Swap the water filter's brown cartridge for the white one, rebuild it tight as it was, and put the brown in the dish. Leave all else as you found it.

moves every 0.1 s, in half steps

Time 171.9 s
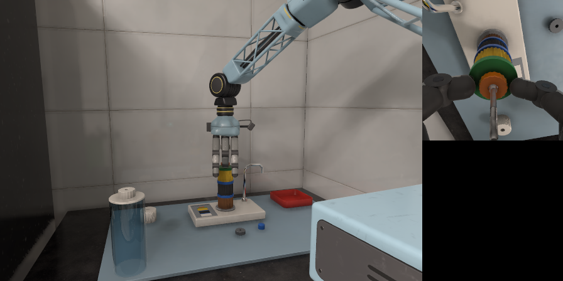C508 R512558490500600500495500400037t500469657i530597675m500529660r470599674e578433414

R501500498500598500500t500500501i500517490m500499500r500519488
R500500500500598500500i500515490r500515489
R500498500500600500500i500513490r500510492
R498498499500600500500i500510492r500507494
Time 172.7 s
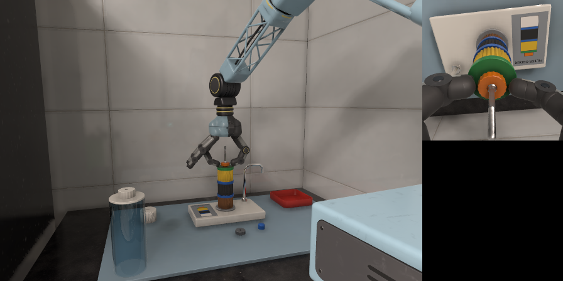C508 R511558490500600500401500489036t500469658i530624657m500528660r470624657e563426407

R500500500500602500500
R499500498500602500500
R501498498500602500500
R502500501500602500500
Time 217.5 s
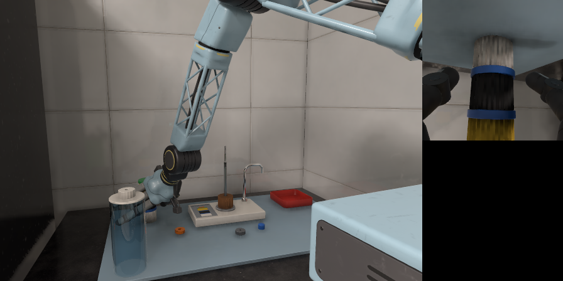C508 R448589477454569555423499436081t500447676i530621660m500551678r470620661e519442395

R554436454500502500500i500504496r500505496e536424472
R576436456500508500500r500505496e545420471
R598446466498514501500e548426474
R613462480497518503500i500501499e548440482
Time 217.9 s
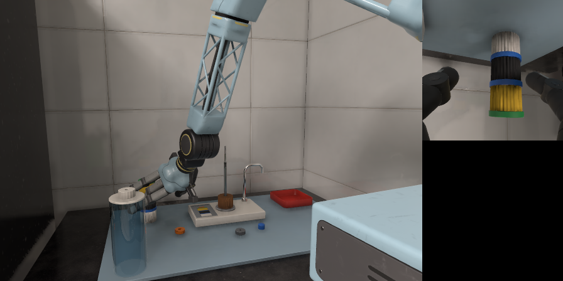C508 R464577469456569557419498441081t500447676i530624657m500551678r470624658e527427390

R620472493497522503500e548452490
R623484504497524503500
R623490512497524503500
R623498518497524503500
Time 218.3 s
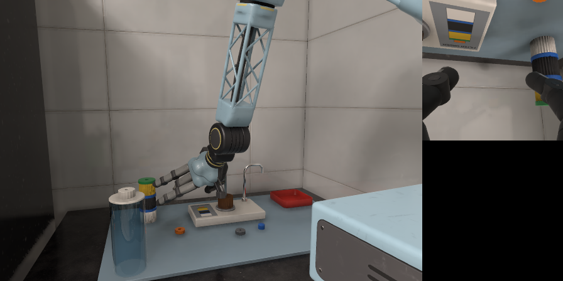C508 R489574470464569562411495455082t500447676i530624657m500551678r470623658e537419389

R620502524497524503500
R615510533497522503500
R605514540499518502500e551506532
R583516537
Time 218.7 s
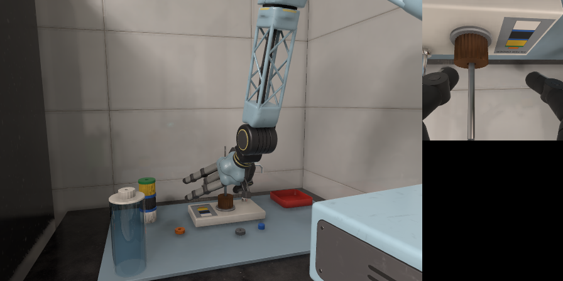C508 R509575476471569566406492466082t500447676i530624657m500551678r470623658e547419394

R553512527500504500500
R524506512
R507502504
hold
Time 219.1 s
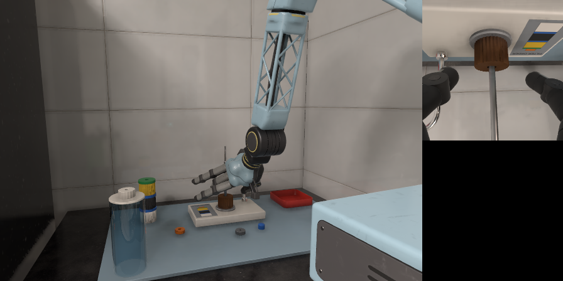C508 R516577479472569566406492468082t500447676i530624657m500551678r470623658e552420398

hold
R497508510t500504500m500497500
R493518519t500507500m500493500
R485536533t500510500m500490500
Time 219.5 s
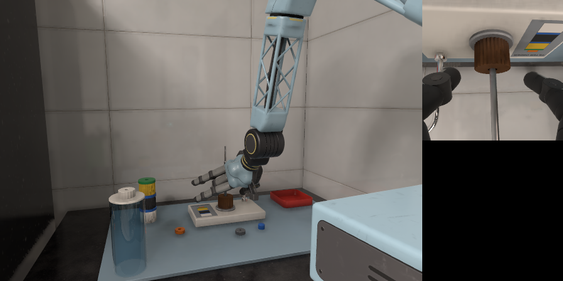C508 R515579482472569566406492468074t500450676i530624657m500547678r470623658e551422399

R480544542t500512500m500488500
R481542539t500512500m500488500
R488530528t500501500m500498500
R494514513t500506499i500498502m500491498r500500499
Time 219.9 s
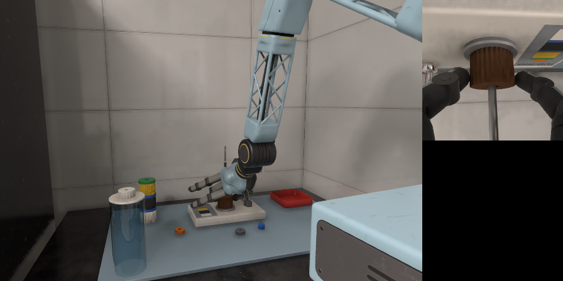C508 R512587489472569566406492468055t500459676i530624657m500538678r470623658e548430404

Rt500513497i500495505m500481495r500497503
Rt500521495i500493506m500470491r500494505
Rt500520495i500492506m500472491r500492506
Rt500520495i500492506m500471491r500492506
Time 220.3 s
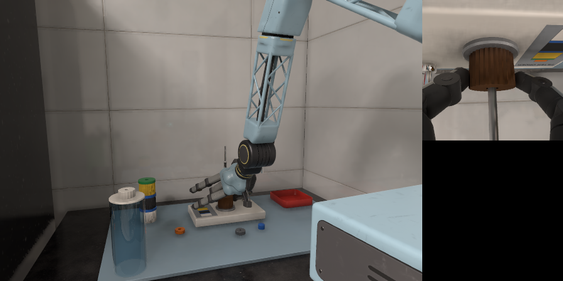C508 R512587489472569566406492468048t500462675i530616664m500534677r470615665e548431405

Ri500492506r500492506
Ri500492505r500492505
Ri500492505
Ri500492505
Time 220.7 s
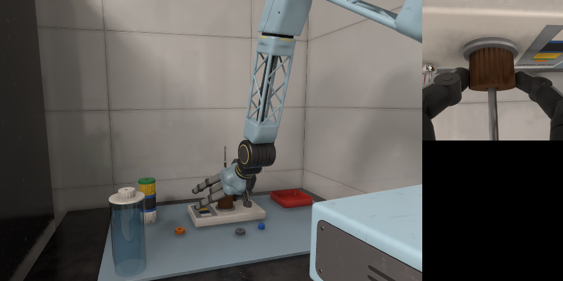C508 R512587489472569566406492468048t500462675i530607670m500534677r470606671e548431405

Ri500492505r500495503
R500496500i500492505r500493504
R500492500
R501486498
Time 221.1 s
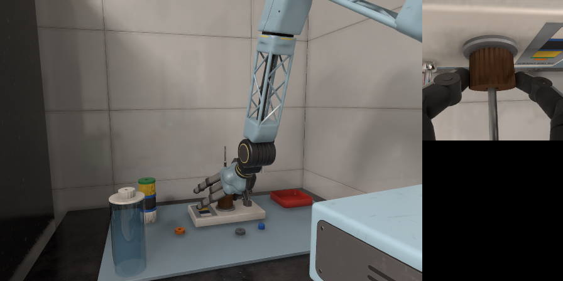C508 R512586489472569566406492468048t500462675i530599675m500534677r470600674e548430405

R501484498
R500488500
hold
hold
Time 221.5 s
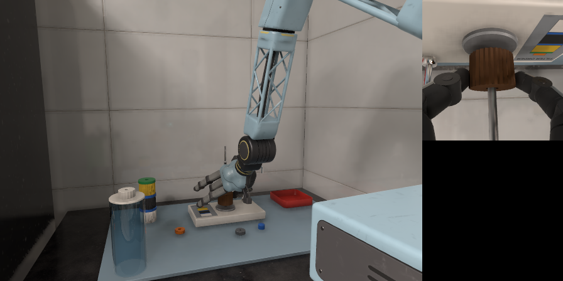C508 R512584489472569566406492468048t500462675i530598675m500534677r470599675e548429403

hold
hold
R500482500
R500460500
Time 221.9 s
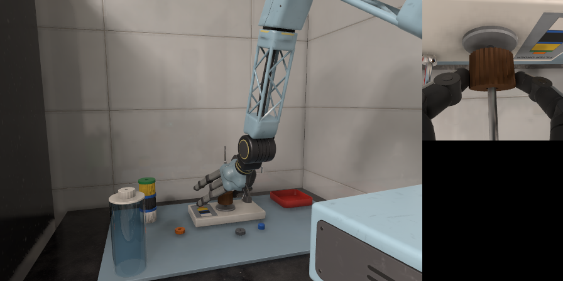C508 R512582489472569566406492468048t500462675i530598675m500534677r470599675e549428403

R500424500
R500398500e527426445
R500380500e532418434
R501376498498502499500e533420430
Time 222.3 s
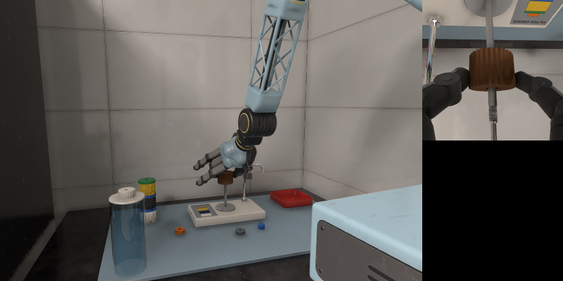C508 R512562489472569566406492468048t500462675i530598675m500534677r470599675e553415393

R500378500e530424427
R500378500e530430425
R500378500e530438425
R501380502e530444427
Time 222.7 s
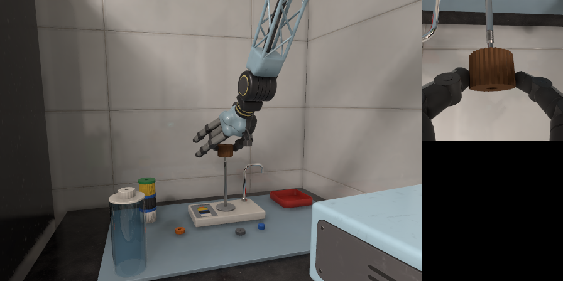C508 R512538489472570566405492469048t500462675i530598675m500534677r470599675e559400378

R510394509e532454440
R526412517500502500500
R555436533500504500500
R582454549500508500500
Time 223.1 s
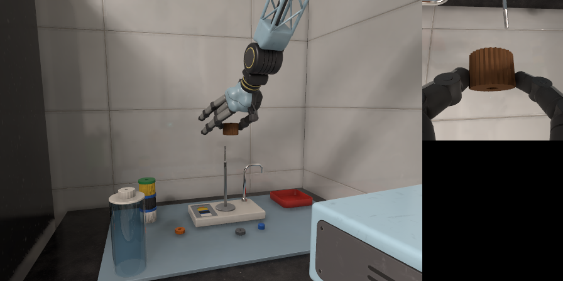C508 R519521493474570567405492471048t500462675i530598675m500534677r470599675e567393369

R600482560500510500500
R601504562499512502500
R598530559499512502500
R597546557502512501500
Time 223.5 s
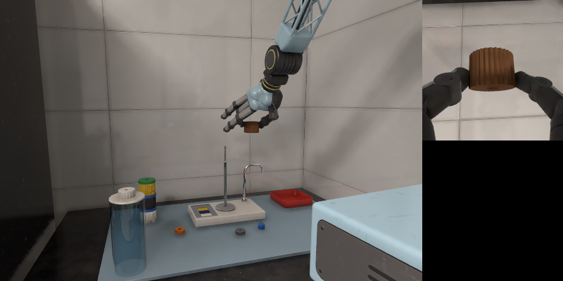C508 R537522504478570568403491477048t500462675i530598675m500534677r470599675e577395375

R593556556502512501500
R589560555500514500500
R589564553500514500500
R588566550501514498500
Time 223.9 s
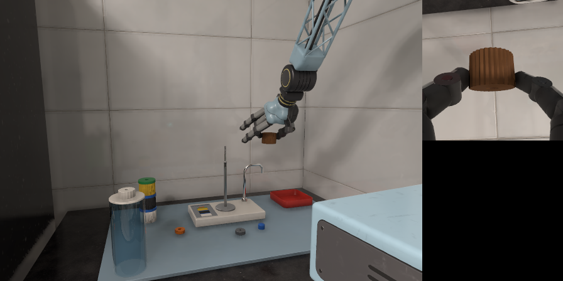C508 R558535516485570570401491487048t500462675i530598675m500534677r470599675e583403387

R585572545501514498500
R582576543502514501500
R574586534502514501500
R567594528500514500500e505562559
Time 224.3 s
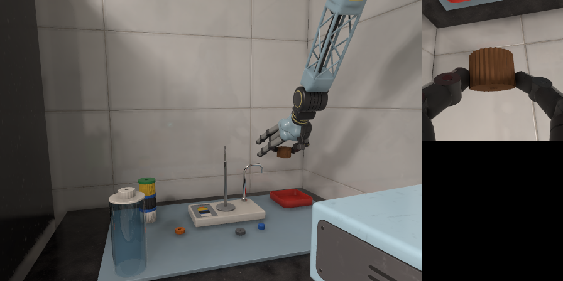C508 R574552524492570571400491497048t500462675i530598675m500534677r470599675e587413399

R548606513500514500500e495566559
R535614501500512500500e489568557
R521616491502508499500e481570555
R509610488501506498500e482570551
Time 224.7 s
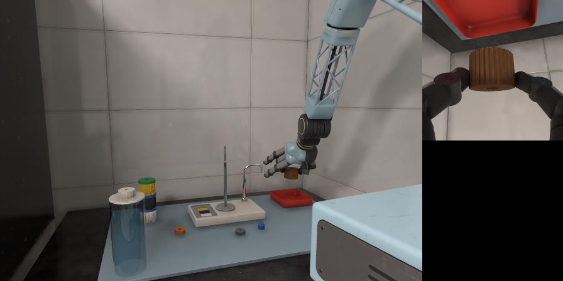C508 R581574525497570572400492504048t500462675i530598675m500534677r470599675e586427410

R503588490e487558540
R500560494500502500500e493542527
R501528498e496522514
hold
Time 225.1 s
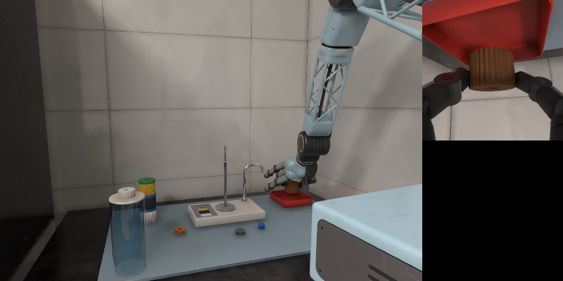C508 R581585524498570572400492505048t500462675i530598675m500534677r470599675e584436417

hold
hold
hold
R499510498
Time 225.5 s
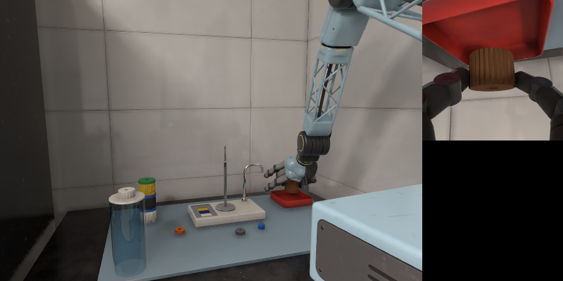C508 R581585524498570572400492505048t500462675i530598675m500534677r470599675e584436417

R498522493
R498540493
R499548498
R500542500
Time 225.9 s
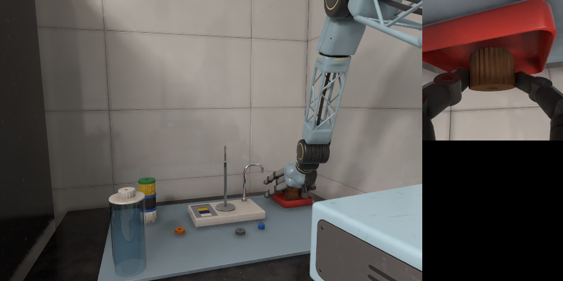C508 R580592523498570572400492505048t500462675i530598675m500534677r470599675e583441419

R500526500
hold
hold
R500500500
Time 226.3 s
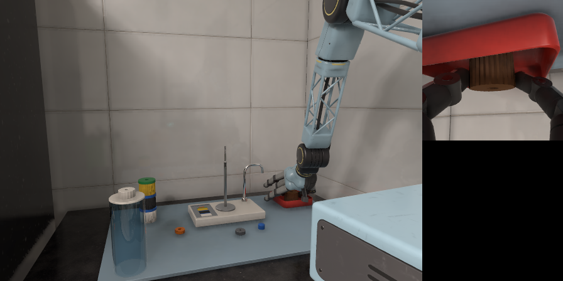C508 R580595523498570572400492505048t500462675i530598675m500534677r470599675e583443421

hold
hold
Rt500510498m500485497
R500500500499502502500t500499500m500499500
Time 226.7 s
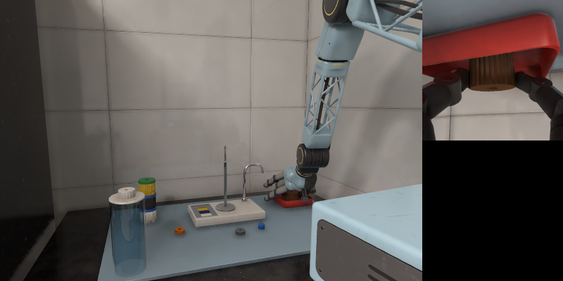C508 R580595523498570572400492505049t500462675i530598675m500535678r470599675e583443421

Rm500501500
Rt500499500
Rt500499500
Rt500499500m500500499
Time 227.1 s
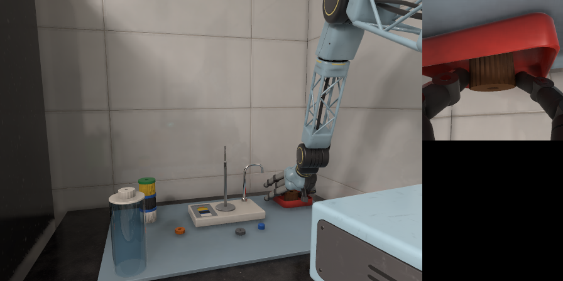C508 R580595523498570571401491506053t500460676i530598675m500536678r470599675e583443421

Rt500495500i500502499m500504500r500502499
Rt500490500i500514492m500510500r500513492
Rt500488500i500515491m500513500r500519488
R500498500t500489500i500513491m500512500r500519487
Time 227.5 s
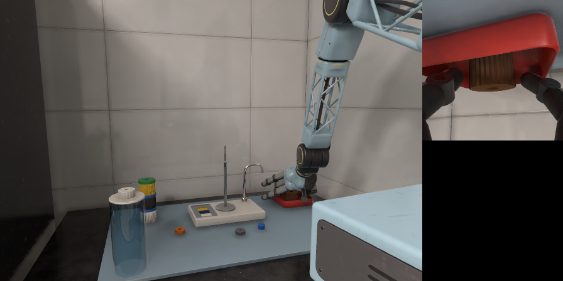C508 R580595523498570571401491506072t500451676i530611668m500546678r470613666e583443421

R500484500i500507495r500512491
R502464499i500513489r500507494
R511440489500498500500i500514489r500505496
R522426473i500510492r500505496
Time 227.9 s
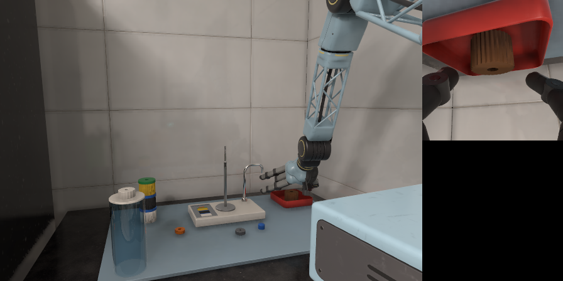C508 R582587521497570572401491505082t500446676i530621660m500551678r470622659e584438418

R535416455500494500500i500505496
R535416437500492500500i500502498e564416440
R524426424500488500500
R503438418500486500500r500502498
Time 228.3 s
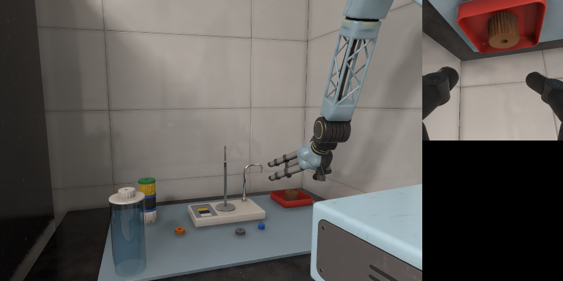C508 R587571508493570571400491499082t500446676i530624658m500552678r470623659e594422407

R465456420500484500500
R433470424500484500500
R411486431500484500500r500503497
R401496438500486500500
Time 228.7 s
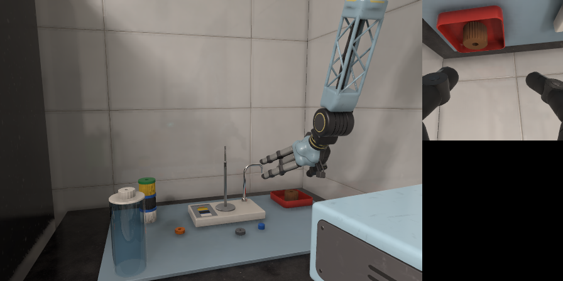C508 R574566494486569571401492488082t500446676i530624657m500552678r470623659e593413398

R394506447498486501500e453492491
R390510454498486499500e452498495
R391512459500486500500e448502501
R390514460500486500500
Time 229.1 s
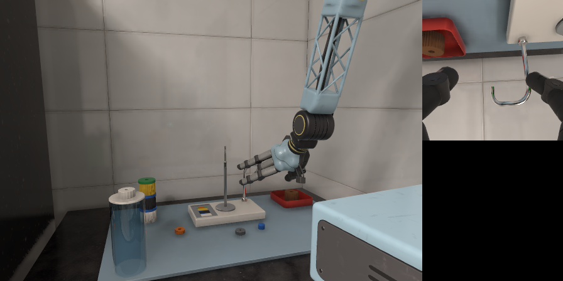C508 R552568484479570569403492479082t500446676i530624657m500552678r470622659e582412397

R392518463500486500500
R391520467500484500500
R390522471500482500500
R387524472500482500500e452522510
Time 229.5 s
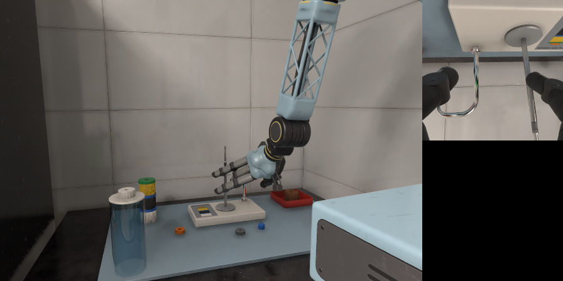C508 R530572478472570566405492469082t500446676i530624657m500552678r470622659e569414398

R389524475500484500500
R388522476499484502500
R386522478499484502500
R387520480500484500500
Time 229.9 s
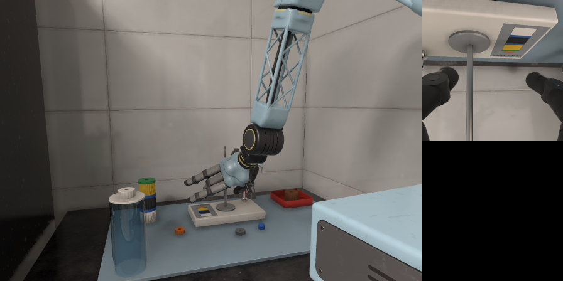C508 R507577473465570562409491459082t500446676i530624657m500552678r470622659e558419399

R387522480500484500500
R386520484500484500500e449530505
R387522489500484500500
R388522493500484500500
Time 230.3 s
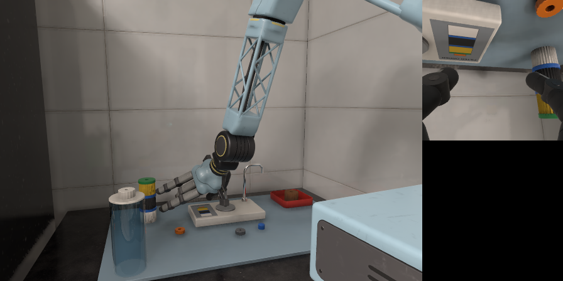C508 R484581471459570558414492449082t500446676i530624657m500552678r470622659e546425400

R385520496500486500500
R385520503500490500500
R388520508499492502500
R396520511e443542497
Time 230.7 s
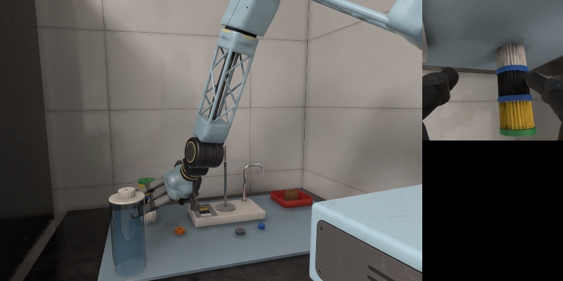C508 R461585471455570555418492443082t500446676i530624657m500552678r470622659e533433399

R421516510e453534496
R447510506502498501500e466524495
R474504503
hold
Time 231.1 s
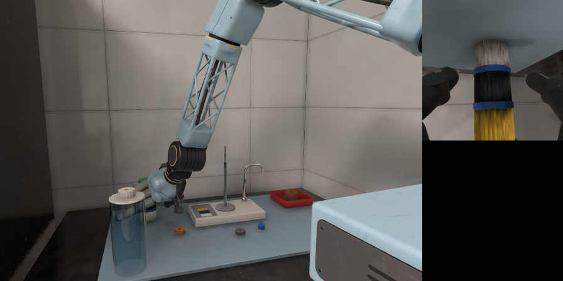C508 R451587473454570555419492442082t500446676i530624657m500552678r470622659e526438398

hold
hold
hold
R496508507t500502500m500498500r500502498
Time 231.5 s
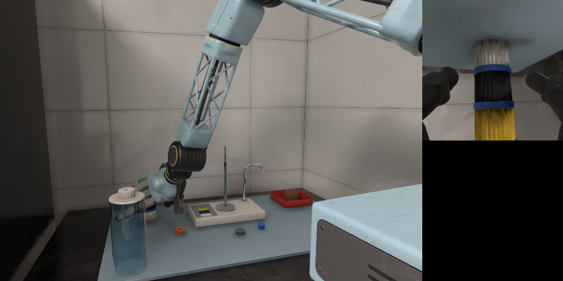C508 R451587473454569555419492442082t500446676i530624657m500552678r470622659e526438398

R488518513t500506500m500494500
R478534527t500509500m500491500
R470542534t500511500m500489500r500503497
R475540531t500512500m500488500
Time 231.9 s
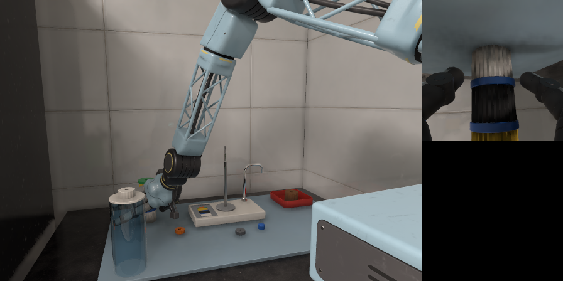C508 R446594478454570555419492442064t500455676i530624657m500542678r470621660e523445400

R482528520t500512500m500489500
R491510510500500500500t500503500i500499500m500496500r500503497
R497502503t500509498i500495504m500487497r500501499
R500500500t500515497i500493506m500477494r500497502
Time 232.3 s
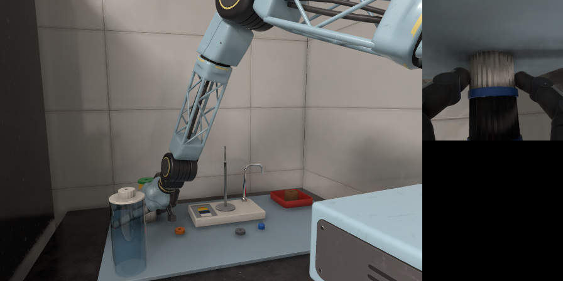C508 R445597480454570555419492442049t500462675i530622659m500534677r470620661e521449402

Rt500519495i500492506m500471491r500494505
Ri500492506r500493505
Rt500520495i500492506m500471491r500495503
Ri500492505r500496503
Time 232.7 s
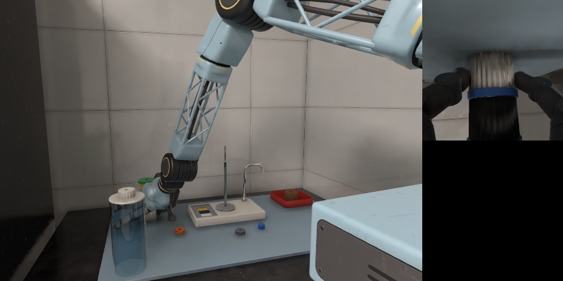C508 R445597480454570555419492442047t500463675i530612666m500533677r470610668e521449402

Ri500492505r500493504
Ri500492505r500493504
Ri500492505r500496502
R500496500i500492505r500495502
